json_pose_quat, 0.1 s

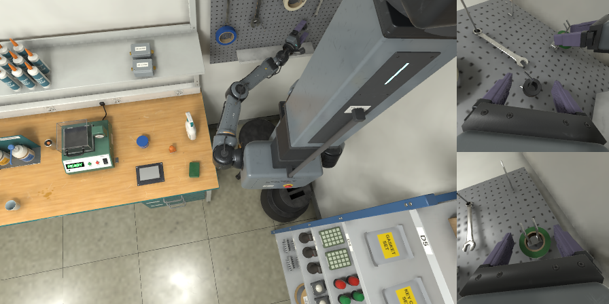R 789 -428 565, 69 -11 71, 10 -96 -26, 82. L 762 -226 564, 73 -63 27, -5 -44 -90, 81. Base. Camera -342 331 1751, 32 -8 -94, -5 -100 7
{"right": {"position": [0.789, -0.428, 0.565], "rotation": [0.097, -0.366, 0.100, -0.920], "gripper": 0.082}, "left": {"position": [0.762, -0.226, 0.564], "rotation": [0.194, -0.350, 0.495, -0.772], "gripper": 0.081}, "base": [0.000, 0.000, 0.000]}

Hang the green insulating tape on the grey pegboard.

{"right": {"position": [0.767, -0.433, 0.558], "rotation": [0.096, -0.370, 0.100, -0.919]}, "left": {"position": [0.739, -0.231, 0.564]}}
